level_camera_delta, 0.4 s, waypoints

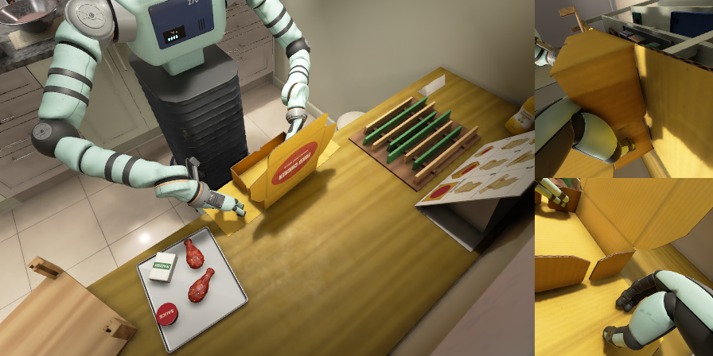R -119 684 377, 10 97 24, 94 -2 -34, 30, tips 12 19 104, 18 60 106, 4 62 104. L 98 671 544, 59 49 -65, 74 1 67, 0, tips 9 -34 103, 17 -43 106, 4 -43 105. Base. Camera 1445, -2 82 57, 100 3 0

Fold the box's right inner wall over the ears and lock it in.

R491506506501503502501t500498500i500502500m499499502 L502506499501500500500t507477488i499519491m500509495 B500500500
